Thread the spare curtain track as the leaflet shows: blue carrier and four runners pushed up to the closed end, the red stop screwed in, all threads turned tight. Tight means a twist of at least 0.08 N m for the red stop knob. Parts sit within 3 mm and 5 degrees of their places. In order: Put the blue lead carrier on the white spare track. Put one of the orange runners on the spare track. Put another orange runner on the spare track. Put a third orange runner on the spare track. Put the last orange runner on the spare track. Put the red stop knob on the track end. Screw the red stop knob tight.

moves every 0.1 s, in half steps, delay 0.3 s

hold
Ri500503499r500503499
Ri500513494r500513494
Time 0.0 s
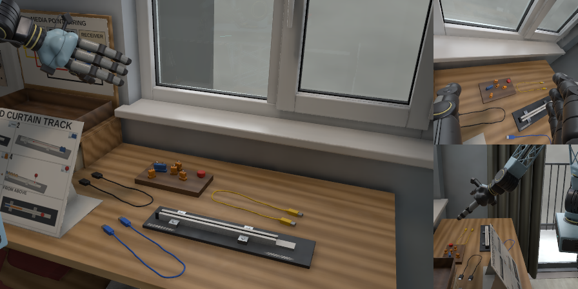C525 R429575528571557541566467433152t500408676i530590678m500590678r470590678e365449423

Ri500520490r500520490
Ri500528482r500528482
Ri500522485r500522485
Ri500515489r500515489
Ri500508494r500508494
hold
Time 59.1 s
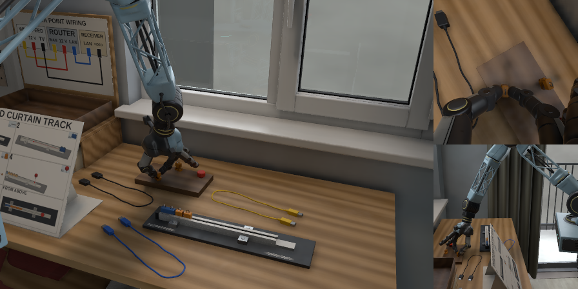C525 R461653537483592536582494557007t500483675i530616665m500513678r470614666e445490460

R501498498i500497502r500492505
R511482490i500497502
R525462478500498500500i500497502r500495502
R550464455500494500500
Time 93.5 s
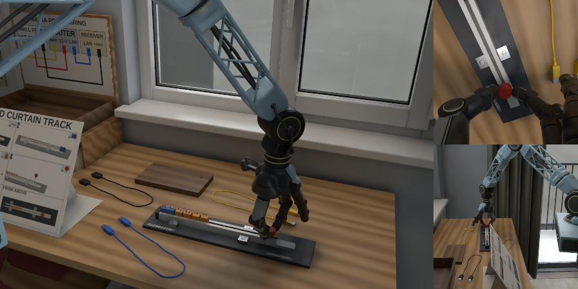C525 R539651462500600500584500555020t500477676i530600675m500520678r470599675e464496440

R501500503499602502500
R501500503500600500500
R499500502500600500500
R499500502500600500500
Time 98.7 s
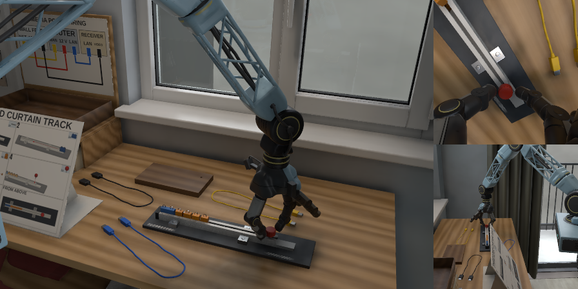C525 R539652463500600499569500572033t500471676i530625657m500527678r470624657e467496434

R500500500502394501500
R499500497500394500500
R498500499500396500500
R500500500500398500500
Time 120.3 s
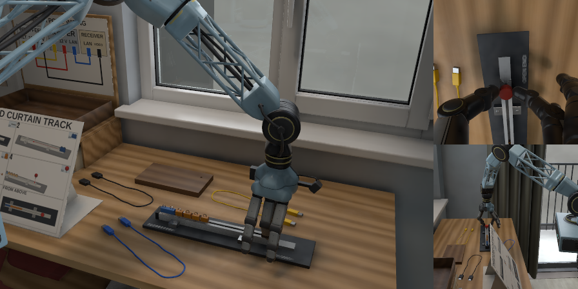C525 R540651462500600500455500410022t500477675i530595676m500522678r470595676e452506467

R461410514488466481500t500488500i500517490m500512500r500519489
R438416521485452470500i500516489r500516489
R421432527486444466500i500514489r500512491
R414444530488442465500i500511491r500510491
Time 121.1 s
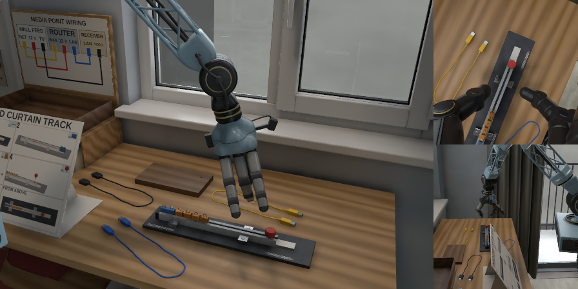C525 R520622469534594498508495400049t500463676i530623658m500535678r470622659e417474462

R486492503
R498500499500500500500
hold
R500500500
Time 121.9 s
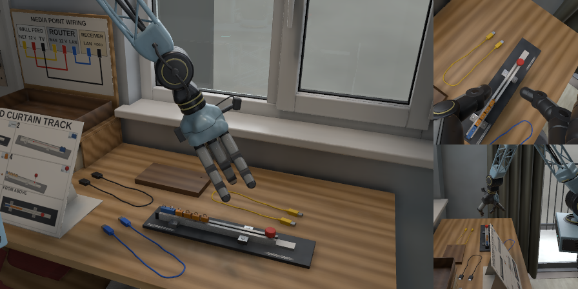C525 R512617472543590503521493402050t500463676i530625657m500535678r470625657e408467457

hold
hold
hold
hold
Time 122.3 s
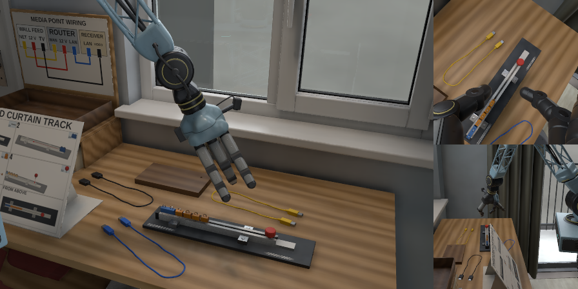C525 R512617472543590503521493402050t500463676i530625657m500535678r470625657e408467457

hold
hold
hold
hold
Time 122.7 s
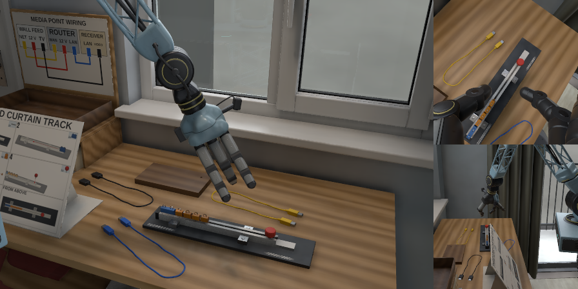C525 R512617472543590503521493402050t500463676i530625657m500535678r470625657e408467457

done
